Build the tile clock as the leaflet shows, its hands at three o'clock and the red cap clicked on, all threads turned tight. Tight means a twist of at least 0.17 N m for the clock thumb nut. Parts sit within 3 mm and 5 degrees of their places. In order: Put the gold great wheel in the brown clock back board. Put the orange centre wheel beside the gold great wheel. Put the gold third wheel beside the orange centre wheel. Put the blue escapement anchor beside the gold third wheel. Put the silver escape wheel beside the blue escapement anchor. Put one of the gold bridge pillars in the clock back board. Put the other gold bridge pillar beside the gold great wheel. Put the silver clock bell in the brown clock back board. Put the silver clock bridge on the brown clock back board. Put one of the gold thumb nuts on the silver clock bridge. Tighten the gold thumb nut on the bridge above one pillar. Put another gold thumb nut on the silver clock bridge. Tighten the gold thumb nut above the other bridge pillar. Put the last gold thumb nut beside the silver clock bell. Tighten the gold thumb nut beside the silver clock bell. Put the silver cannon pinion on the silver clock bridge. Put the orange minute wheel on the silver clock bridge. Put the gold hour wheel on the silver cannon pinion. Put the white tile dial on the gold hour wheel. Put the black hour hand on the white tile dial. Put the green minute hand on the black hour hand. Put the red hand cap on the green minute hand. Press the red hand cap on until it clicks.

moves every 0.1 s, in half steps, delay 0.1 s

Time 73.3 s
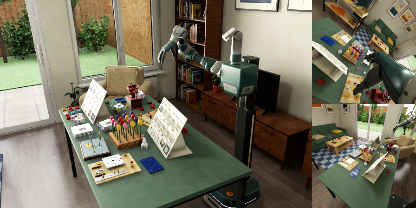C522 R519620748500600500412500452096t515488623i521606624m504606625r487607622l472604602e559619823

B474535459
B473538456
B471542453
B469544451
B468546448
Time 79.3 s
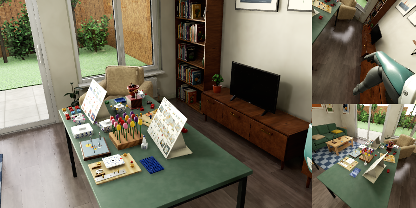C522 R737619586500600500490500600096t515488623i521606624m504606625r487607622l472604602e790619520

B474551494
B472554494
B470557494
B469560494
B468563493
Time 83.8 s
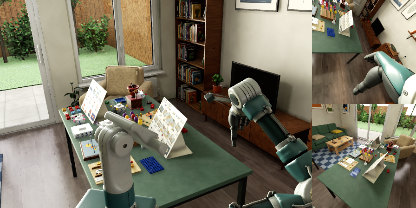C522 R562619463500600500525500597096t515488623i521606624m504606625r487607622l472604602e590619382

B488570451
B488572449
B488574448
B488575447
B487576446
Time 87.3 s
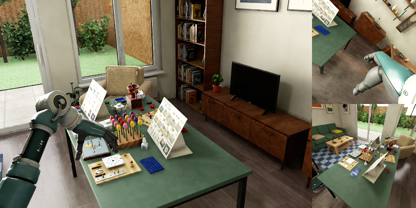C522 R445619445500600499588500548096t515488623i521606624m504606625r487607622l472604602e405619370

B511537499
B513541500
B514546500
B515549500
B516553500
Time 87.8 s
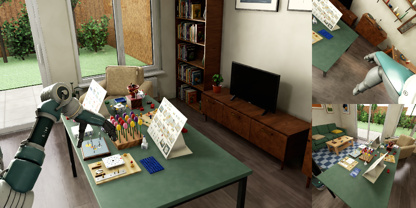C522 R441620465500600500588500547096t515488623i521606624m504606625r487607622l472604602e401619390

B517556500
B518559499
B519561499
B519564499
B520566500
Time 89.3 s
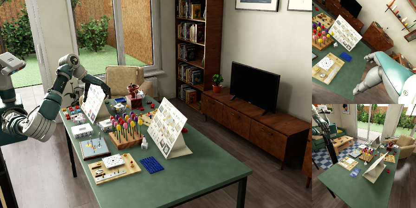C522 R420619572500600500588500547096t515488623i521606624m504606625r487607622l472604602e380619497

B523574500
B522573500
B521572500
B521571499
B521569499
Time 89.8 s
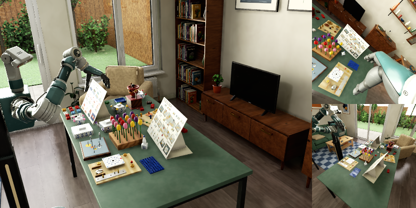C522 R413620611500600500588500547096t515488623i521606624m504606625r487607622l472604602e372619536

B521566499
B520564500
B519562500
B517559500
B517556499
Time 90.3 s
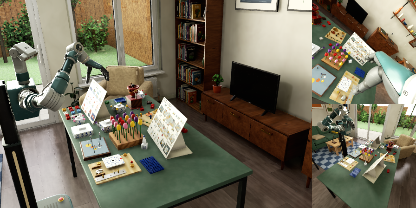C522 R406620646500600500588500547096t515488623i521606624m504606625r487607622l472604602e365619571

B516553500
B515549500
B513545500
B513542499
B512538499
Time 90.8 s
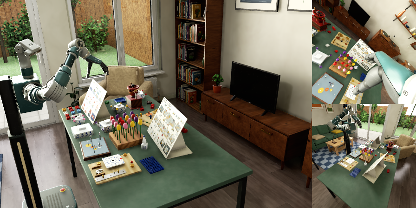C522 R401620674500600499588500547096t515488623i521606624m504606625r487607622l472604602e359619599

B510534500
B509529500
B508525500
B507521500
B505517500
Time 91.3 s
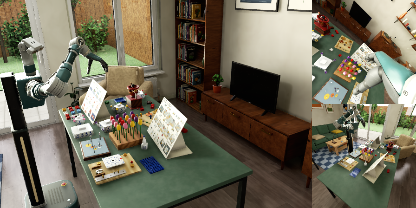C522 R397619691500600499589500546096t515488623i521606624m504606625r487607622l472604602e356619616

B503512500
B502507500
hold
hold
hold
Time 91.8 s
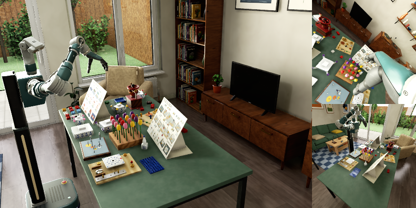C522 R396619697500600499589500546096t515488623i521606624m504606625r487607622l472604602e355620622

hold
hold
hold
Ri499500500m500491500r500498500
Ri497500500m500470494r500475500l501490505
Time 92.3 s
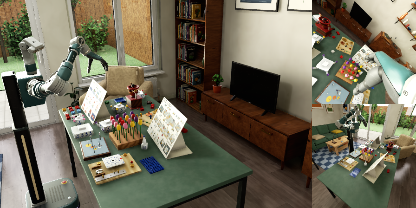C522 R396619697500600499589500546096t515488623i521606624m504606625r487607622l472604602e355619622

Ri495500500m501448474r501445484l504460505
Ri495500500m502451454r502442458l507438483
Rm502472458r502464448l506450456
Rr501489467l503478457
Rr501499489l500499478
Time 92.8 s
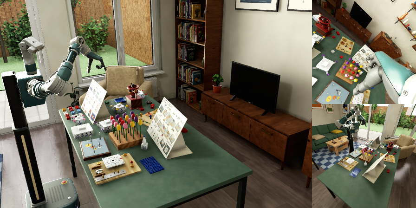C522 R396620697500600500589500546072t515488623i515605624m506545582r489541582l478540585e355619622

Rr501500498l500500494
Rr500500498l501500498
Rr500500496l500500496 B501500500
Rr500500498l500500498 B507503499
Rr500500498l500500499 B516508497
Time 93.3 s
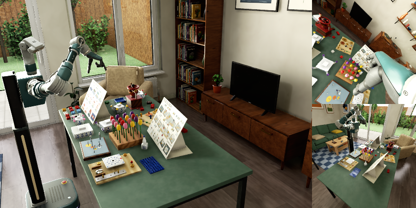C522 R396619697500600500589500546072t515488623i515605624m506544575r490540567l479539561e355619622

Rl500501499 B527514494
B536519493
B543523492
B548526491
B552528490
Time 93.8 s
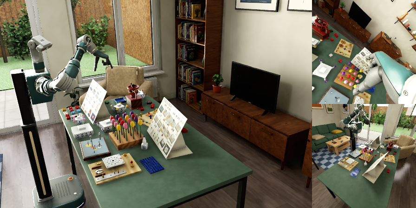C522 R407619710500600499590500544072t515488623i515605624m506544575r490540566l478539559e363619634

B554528489
B555528489
B554528490
B550527490
B545524491
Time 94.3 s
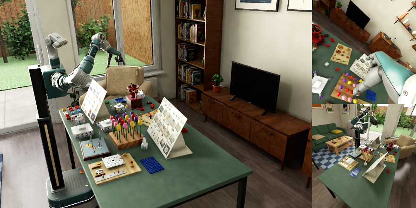C522 R425620730500600500591500541072t515488623i515605624m506544575r490540566l478539559e378619656

B539520492
B531516494
B522511496
B512506498
hold
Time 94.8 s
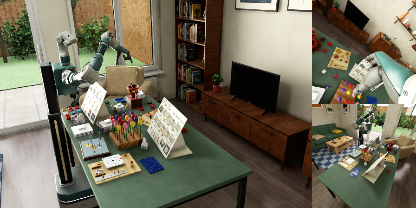C522 R437620742500600499592500539072t515488623i515605624m506544575r490540566l478539559e388620670

hold
hold
hold
hold
hold
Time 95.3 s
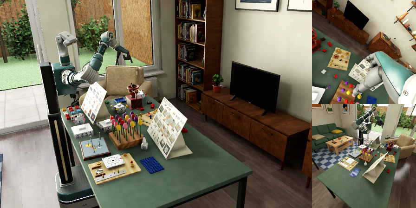C522 R436619742500600500592500539072t515488623i515605624m506544575r490540566l478539559e389619671

hold
hold
hold
hold
hold
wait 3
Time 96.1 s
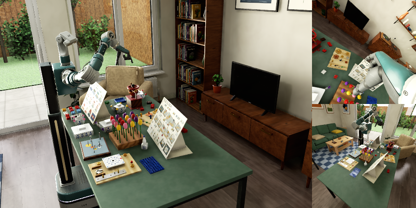C522 R437620742500600500592500539072t515488623i515605624m506544575r490540566l478539559e389619671

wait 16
R498488503
R501476508t500503501i500492502
R514464525502502501500t500508502i500486502
R530462545504506501500t500511501i500484501
R548474568506510502500t500512500i500489500
R562490582509512501500t500510500i500490500
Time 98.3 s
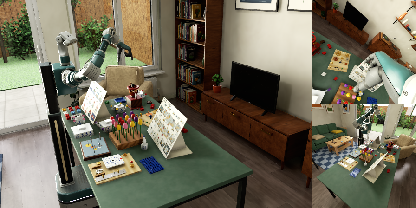C522 R440613747499600501593500537057t515496625i515591626m506544575r490540566l478539559e393614676

R569500590510512502500t500511500i500488500e537472562
R568500591512512501500t500512500i500489500e534470567
R566498590510512500500t500510500i500489500
R566500590510512500500t500510500i500495500
R568500591512512501500t500509500i500496500
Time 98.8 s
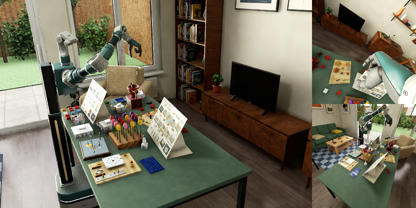C522 R458612769498600509596500527031t515513625i515574626m506544575r490540566l478539559e402605694

R569500590513514499500t500501499i500494499
R566500590511514498500t501513497i502482496m500500497r500501498l501500499e526488592
R566502590511512498500t500503500i500501500m500500499r500501500l501500500e522490598
R565512589510512500500t500509499i500496499m500500499r500500499
R564528583510512500500t499497501i499509501m500500502r500500501
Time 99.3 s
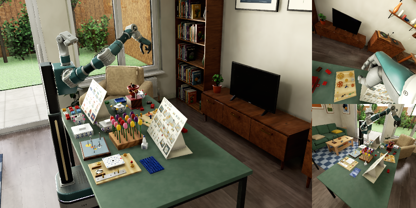C522 R477612793498598519599499516012t516526623i516561624m506544573r490541565l479540559e410602718

R555556572508510499500i499505501
R540580555507508497500
R522600532e520542502
R509608516504502498500i500501500e519544479
R499614504503502500500e519548469
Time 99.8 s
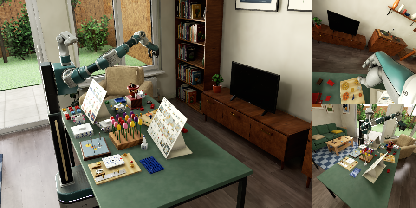C522 R490628810500597525600498509018t515523624i515570626m506544575r490540566l479539559e416609733

R496616502e518550474
R496614502e514548476
R494614501e514550480
R494614501e512548486
R496616499e511550491
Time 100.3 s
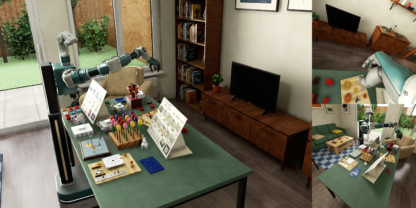C522 R491658810500597526600498508019t515523624i515570625m506544575r490540566l479539559e420621726

R496614499e511550495
R496614499e510550500
R496614502e508552503
R496614502e507554507
R494616501e506554512
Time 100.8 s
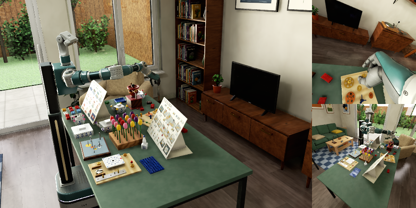C522 R491689810500597526600498508019t515523624i515570625m506544575r490540566l479539559e422634725

R496614499500500500500e505558513
R497612500e501558516
R497612500e499560519
R496602502e498556523
R494584501500500500500
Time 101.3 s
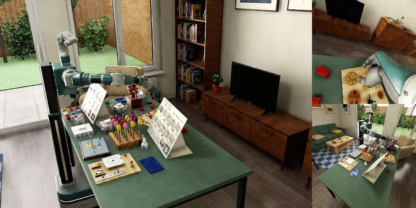C522 R491719810500597526600498508019t515523624i515570625m506544575r490540566l479539559e423648728

R494560501
R497536500
R498514499
R497504500
hold
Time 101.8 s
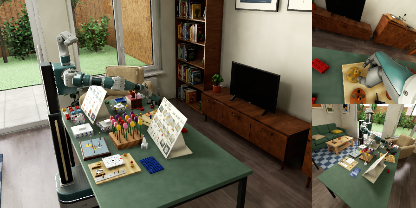C522 R491733810500597526600498508019t515523624i515570625m506544575r490540566l479539559e423656731

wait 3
R494498501
R494496501
R494496501
hold
hold
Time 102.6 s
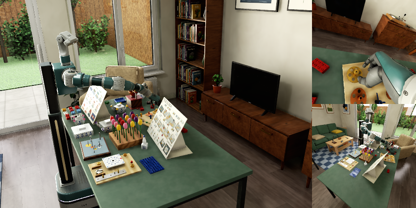C522 R491733810500597526600498508019t515523624i515570625m506544575r490540566l479539559e423656731

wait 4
R499510504
R503522507
R504538515
R503546519
R501542516
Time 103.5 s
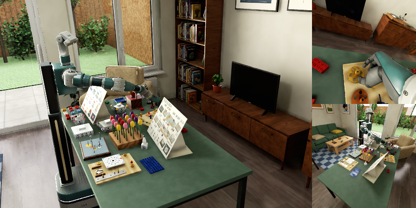C522 R492737812500597526600498508019t515523624i515570625m506544575r490540566l479539559e422659734

R499526509e496516524
hold
hold
R497498500
hold
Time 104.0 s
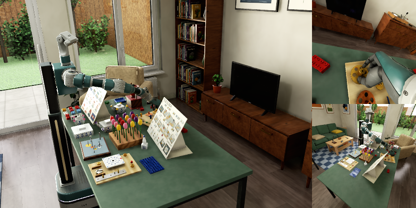C522 R492744814500597526600498508019t515523624i515570625m506544575r490540566l479539559e421663739

hold
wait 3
Rt500505500i500495500
hold
Ri500495500
Rt500504500i500495500
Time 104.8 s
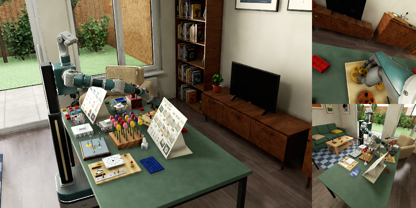C522 R492744814500597526600498508013t515527624i515566626m506544575r490540566l479539559e421663739

Ri500495500
Rt500504500i500494500
Rt500501500i500499500
Rt501503499i501495498m500500499r500500499
Rt501505499i501494498m500500497r500500497l500500498
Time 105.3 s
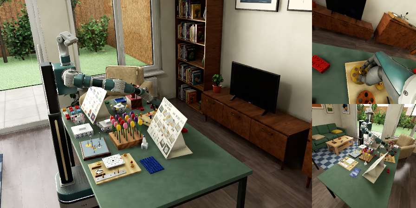C522 R492744814500597526600498508008t515529624i515562626m506544575r490540566l479539559e421663739

Rt501506498i501493498
Rm500500497r500500497l500500497
Rm500500497r500500497
Rt500506499m500500497r500500497l500500498
Rm500500497l500501498
hold
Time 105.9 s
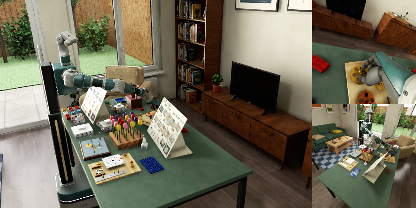C522 R492744814500597526600498508007t515530624i516561625m507544569r490540561l479540555e421663739

R497492500m500500498r500501499l500501499
R497482500
R496460499
R494434498500498500500
R489410495e509448470
R481396492500494500500e507438459
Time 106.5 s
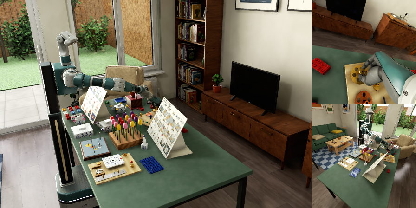C522 R492737814500597526600498508008t515530624i515561625m507544567r490541560l478541554e422659736

R467392484500492500500e503436443
R454398475500488500500e500440434
R438410467500484500500e490444423
R425424457500480500500
R412446451499476502500
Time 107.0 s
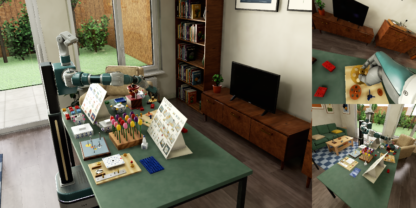C522 R483711809499597526599497516008t515530624i515561625m507544567r490541560l478541554e422643720

R406462447499474502500
R401476446499474502500e467488411
R398486446502474501500e461492412
R397496445502472501500e456496413
R398500444499472502500
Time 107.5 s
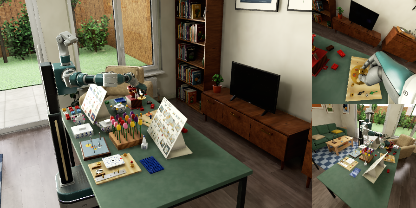C522 R459702795493597525593497537008t515530624i515561625m507544567r490541560l478541554e414638697

R400500440499472502500
R401498439500472503500
R405498434502472501500
R407498430500472500500
R411500428499472502500
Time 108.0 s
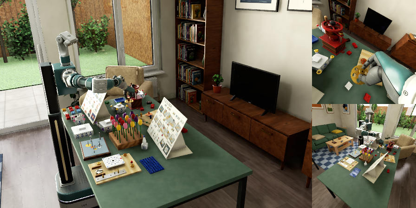C522 R434702779487597523581497559008t515530624i515561625m507544567r490541560l478541554e399640675

R415500426499472502500
R419500420500472500500
R423500415500472500500
R427500413499472502500
R431500410499472502500e365538460
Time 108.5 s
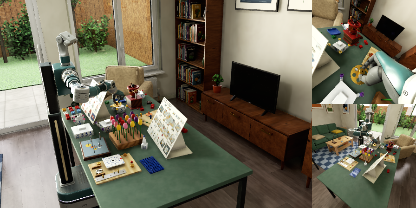C522 R412702759482597518564497577008t515530624i515561625m507544567r490541560l478541554e372647656

R435500408499472502500e362540470
R439500406500472500500e365538484
R443500400499472502500e374534495
R450498397499472502500e387530504
R453500396499472502500e407520511
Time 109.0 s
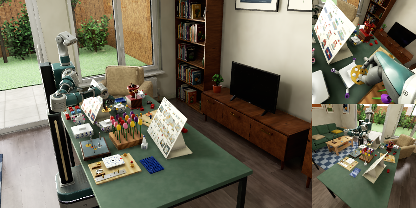C522 R395702734478597513543497590008t515530624i515561625m507544567r490541560l478541554e338656650

R457500394499472502500e419512512
R458500393498472503500e433508512
R459500391498472503500e446500511
R461500392499472502500e456500511
R461498392499474502500
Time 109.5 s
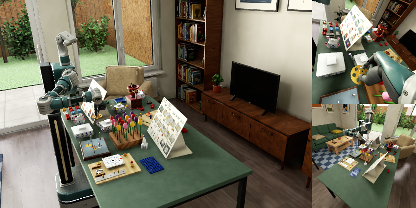C522 R383702707475597508520497598008t515530624i515561625m507544567r490541560l478541554e317660653

R459500394498474503500e473474503
R458502393498472503500e481436496
R463514406499476502500e492422494
R473534427497482500500e506438495
R483544454497488500500t501507498i501495499m500500499r499501499e511470495
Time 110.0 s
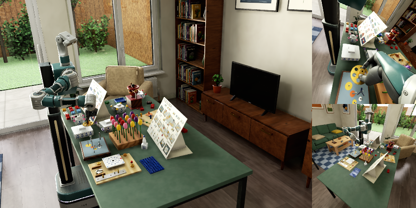C522 R373704680474597503497497600008t515530624i515561625m507544567r490541560l478541554e310651654

R492538480e515494496
R498524496
hold
hold
hold
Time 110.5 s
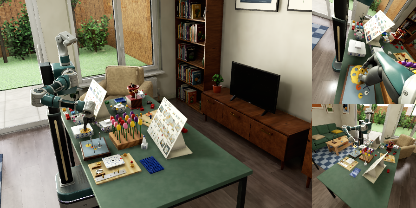C522 R370712674474596500492498600007t515531624i516562626m507544566r490542559l478541554e310647654

hold
R503500502
R505500503
hold
R503498502
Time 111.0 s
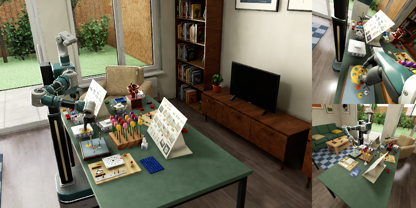C522 R371712674474597500492498600007t515531624i516562626m507544566r490542559l478541554e311647654

hold
hold
hold
hold
hold
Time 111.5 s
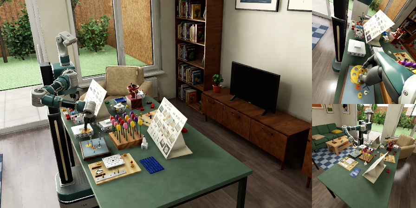C522 R371712674474597500492498600007t515531624i516562626m507544566r490542559l478541554e311647653

R500500507500500503500
R499504512502500504500
R500522514504498505500
R499540512
R500552507500500503500
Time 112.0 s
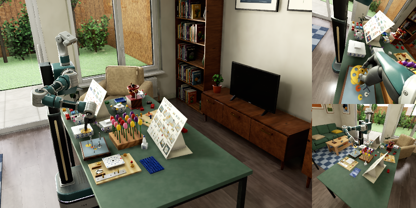C522 R371714676472596502492496600007t515531624i516562626m507544566r490542559l478541554e313648653

R500556503t501505499i501493498
R499558502
R499552502
R500538503e511516498
R502524501
